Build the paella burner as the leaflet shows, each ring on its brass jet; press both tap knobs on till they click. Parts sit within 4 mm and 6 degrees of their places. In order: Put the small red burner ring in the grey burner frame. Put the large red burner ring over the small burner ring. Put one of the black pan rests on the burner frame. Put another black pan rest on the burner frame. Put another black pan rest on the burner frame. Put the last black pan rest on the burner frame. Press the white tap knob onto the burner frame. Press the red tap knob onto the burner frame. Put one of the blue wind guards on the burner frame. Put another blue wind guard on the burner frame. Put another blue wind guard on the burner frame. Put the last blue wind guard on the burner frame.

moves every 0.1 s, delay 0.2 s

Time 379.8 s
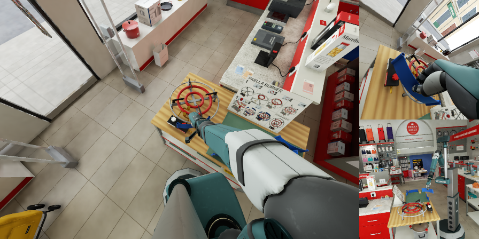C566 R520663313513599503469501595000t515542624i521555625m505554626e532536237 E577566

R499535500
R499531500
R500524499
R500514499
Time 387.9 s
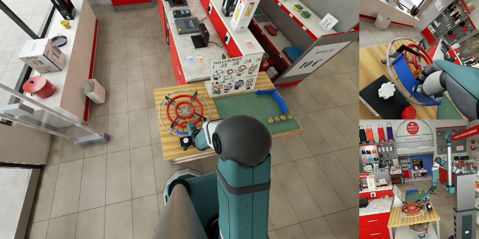C566 R519696313510599509471495595000t515541624i520555625m504554625e528558263 E577566

R500505499
R500505499
R500504500
R500504500
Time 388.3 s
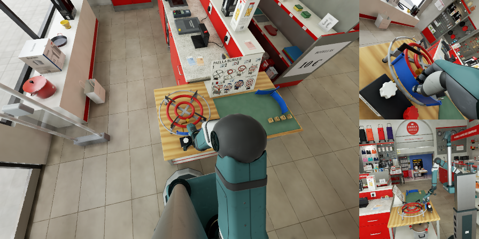C566 R519698313510599509471495595000t515541624i520555625m504554625e528560265 E577566

R500505500
R500505500
R500505500
R500504499
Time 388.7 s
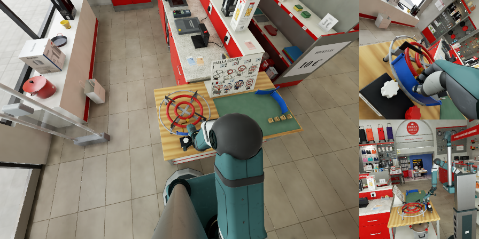C566 R519701313510599509471495595000t515541624i520555625m504554625e528562266 E577566

R500503499
hold
hold
R500500500
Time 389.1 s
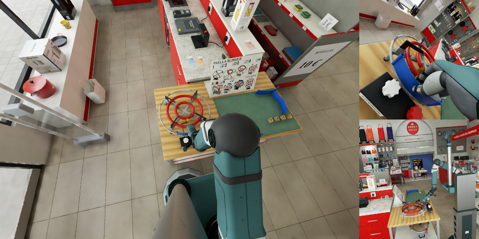C566 R519702313510599509471494595000t515541624i520555625m504554625e528564267 E577566

hold
hold
hold
R500500500
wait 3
Rt501513495i500492497m501494498
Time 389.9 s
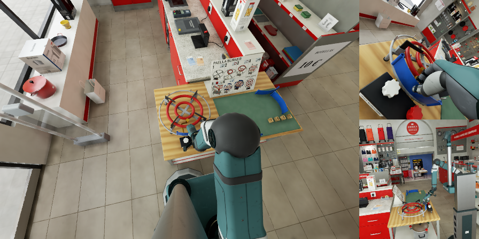C566 R519702313510599509471495595000t515541624i520555625m504554625e528564267 E577566

Rt500504499i500498499m500498499
Rt500499500i500501500m500501500
Rt500497500i500503500m500503500
Rt500494500i500505500m500505500
Rt500483499i500516500m500515500
Rt500486499i500512500m500512499
Rt500492500i500506500m500507500
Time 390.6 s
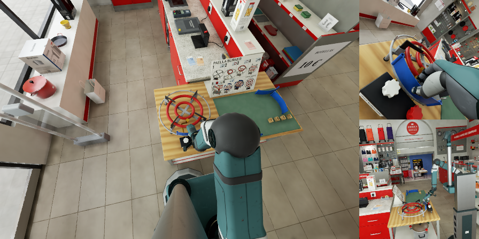C566 R519702313510599509471495595008t515536625i521560625m504558625e528564267 E577566

Rt500498500
hold
R500499500
R500494499
R500489499
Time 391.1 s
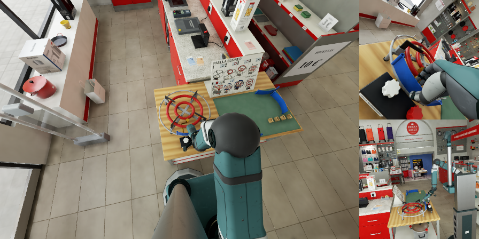C566 R519702313510599509471495595028t515525624i521569625m504568626e528564267 E577566

R500484500
R501480502
R505477513500500499500
R509479526500500498500
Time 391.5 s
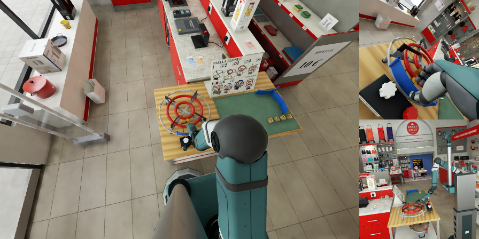C566 R519696313510599509471495595028t515525624i521569625m504568626e528560265 E577566

R514486538500500497500
R517493546500500496500
R520496547500500496500
R522496546500500496500
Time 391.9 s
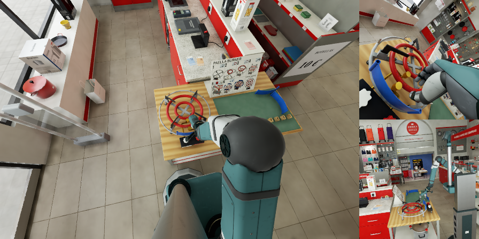C566 R523689326514599509471496596028t515525624i521569625m504568626e531556261 E577566

R523497545500500496500
R524497545500500496500
R526496545500501496500
R528496544500501497500
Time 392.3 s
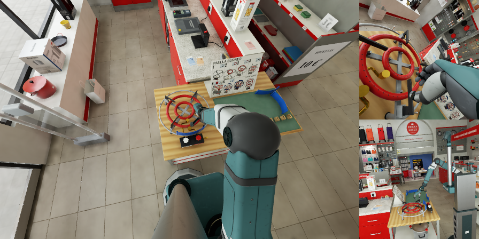C566 R533687346520598508471499596028t515525624i521569625m504568626e535561266 E577566

R529497542500500496500
R530497542500500496500
R531498541500500496500
R531502538500500497500
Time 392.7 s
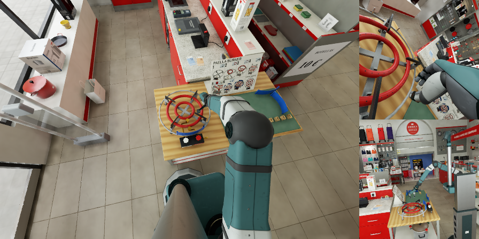C566 R545686366525597506471502596028t515525624i521569625m504568626e540571272 E577566

R527512532500500497500
R522522524501500498500
R512530513
R504532504
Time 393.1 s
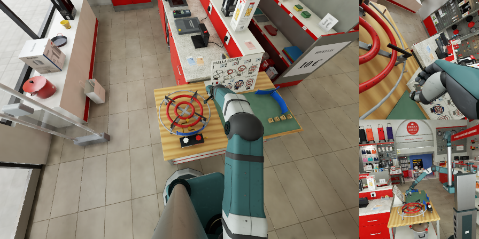C566 R558689381530595505471504596028t515525624i521569625m504568626e546585278 E577566

R501526500
R500518500
R500509500
R500503499500500500500
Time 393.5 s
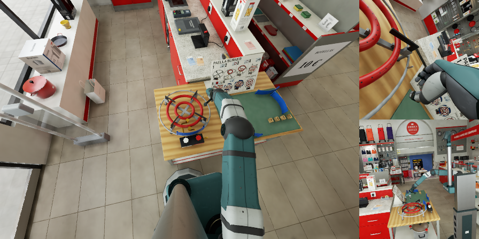C566 R560701383530595505472504596028t515525624i521569625m504568626e547598281 E577566

hold
hold
hold
hold
B502500500
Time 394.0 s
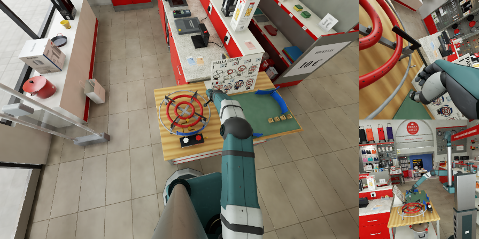C566 R560703383530595505472504596028t515525624i521569625m504568626e547600282 E577566

B508500500
B516500500
B524500500
B531500499
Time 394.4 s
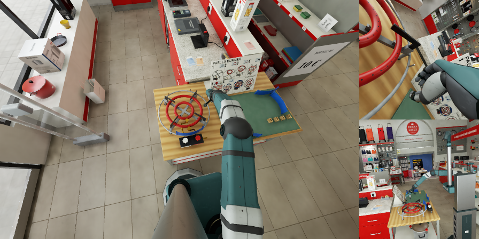C566 R560703383530595505472504596028t515525624i521569625m504568626e547600282 E577566

B539500499
B545500500
B551500500
B556500499
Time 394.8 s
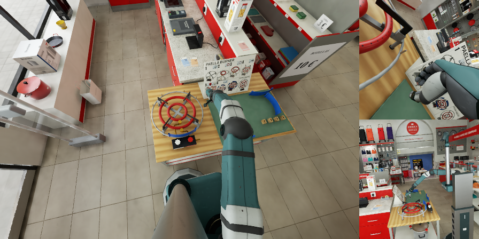C566 R560703383530595505472504596028t515525624i521569625m504568626e546600281 E577566

B561500499
B565500499
B567500499
B569500499
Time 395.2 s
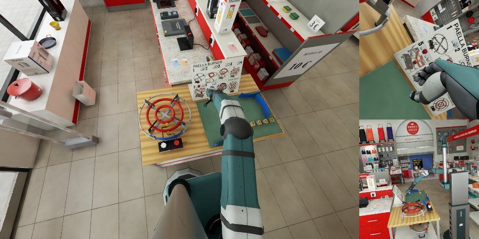C566 R560703383530595505472504596028t515525624i521569625m504568626e544600281 E577566

B571500499
B571500500
B570500500
B567500499
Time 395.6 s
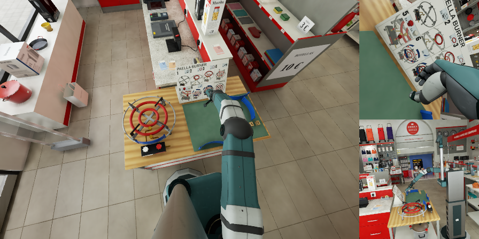C566 R560703383530595505472504596028t515525624i521569625m504568626e548600282 E577566

R499499500 B565500499
B562500499
B558500499
B553500499
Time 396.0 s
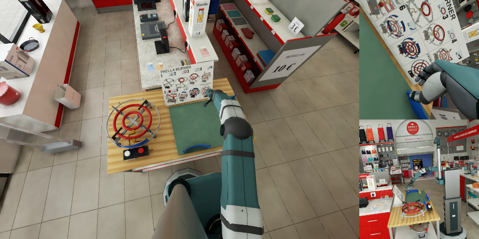C566 R560703383530595505472504596028t515525624i521569625m504568626e544600281 E577566

B547500500
B540500500
B533500500
B526500500
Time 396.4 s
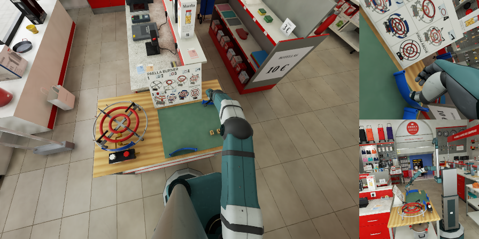C566 R559703383530595505472504596028t515525624i521569625m504568626e545600281 E577566

B518500500
B510500500
hold
hold
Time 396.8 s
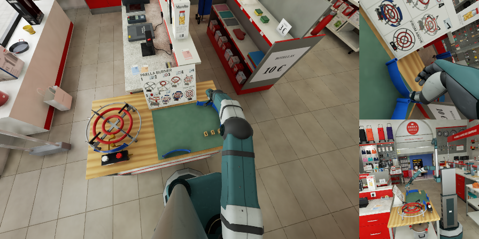C566 R559703383530595505472504596028t515525624i521569625m504568626e546600281 E577566

hold
hold
hold
hold
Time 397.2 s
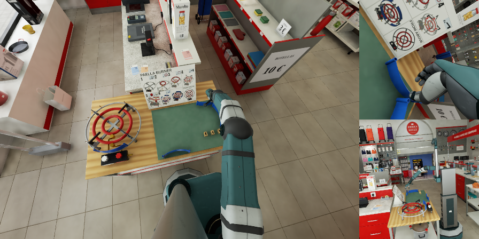C566 R560703383530595505472504596028t515525624i521569625m504568626e548600282 E577566

hold
R499509500
R499519501500499499500
R499522501
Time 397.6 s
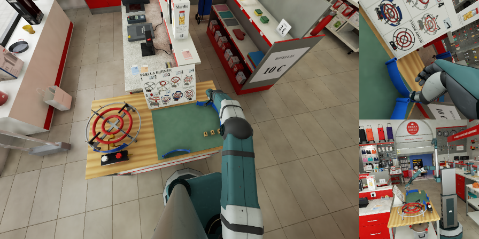C566 R560704384530595505472504596028t515525624i521569625m504568626e547602282 E577566

R499520501
R500519500501500500500
R500518499
R500513499
